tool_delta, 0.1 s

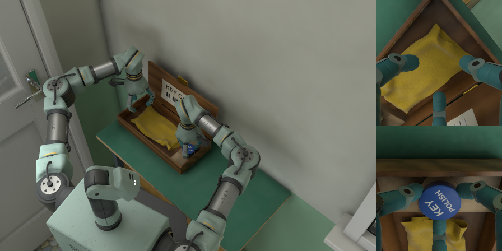R -9 1322 942, 0 100 0, -96 0 -27, 43, tips 0 -29 146, 26 15 146, -25 15 146. L -206 1253 1116, 0 100 -1, -52 1 86, 54, tips 0 35 147, 31 -17 147, -30 -17 147. Base. Camera 1369, -1 78 62, 100 1 0

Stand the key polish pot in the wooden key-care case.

R501500502500500500485t500512496i484491494m515491494 L500500500500500500499t500500500i500499500m500500500 B500500500
